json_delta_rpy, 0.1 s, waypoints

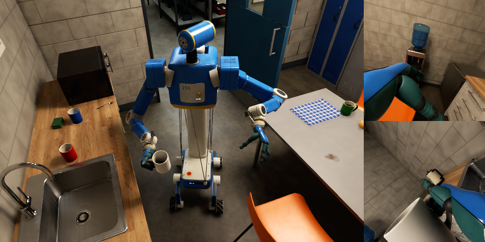R 660 -130 1101, 62 79 -2, 79 -62 -1, 0, tips 65 95 80, 22 46 55, 5 45 55. L 567 321 1134, 60 -54 -59, -67 -74 0, 96, tips 15 12 123, 21 -106 124, 4 -106 125. Base. Camera 1369 132 2034, -75 -13 -65, -11 99 -7

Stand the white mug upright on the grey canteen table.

{"right": {"position": {"x": -0.8, "y": 0.3, "z": 0.8}, "rotation": {"roll": 0.0, "pitch": 0.0, "yaw": -0.2}, "thumb": {"thumb_x": -0.3, "thumb_y": 0.6, "thumb_z": 0.3}, "index": {"index_x": 0.9, "index_y": 2.0, "index_z": 0.4}, "middle": {"middle_x": -0.7, "middle_y": 2.1, "middle_z": -2.6}}, "left": {"position": {"x": -0.9, "y": 0.4, "z": 0.3}, "rotation": {"roll": 0.4, "pitch": -0.2, "yaw": 0.1}, "thumb": {"thumb_x": -0.1, "thumb_y": -0.1, "thumb_z": 0.0}, "index": {"index_x": 0.0, "index_y": 0.1, "index_z": 0.0}, "middle": {"middle_x": 0.0, "middle_y": 0.1, "middle_z": 0.0}}, "base": {"forward": -1.6, "left": 20.3, "turn_left": 11.3}}
